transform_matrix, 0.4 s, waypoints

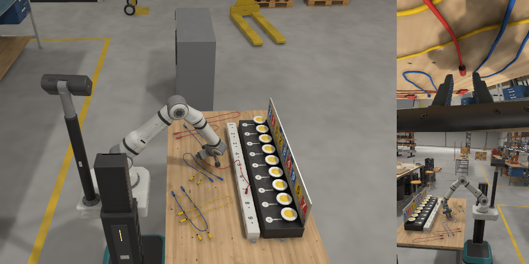R 287 -420 34, 56 42 -71, -60 80 1, 32. Base. Camera -1344 -327 1480, 79 -4 -62, -4 -100 1
matrix: -0.571 -0.596 0.565 0.287 -0.418 0.803 0.425 -0.420 -0.707 0.006 -0.707 0.034; gripper: 0.032
base: 0.000 0.000 0.000

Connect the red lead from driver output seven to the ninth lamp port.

matrix: -0.571 -0.595 0.566 0.298 -0.419 0.804 0.423 -0.412 -0.706 0.004 -0.708 0.016
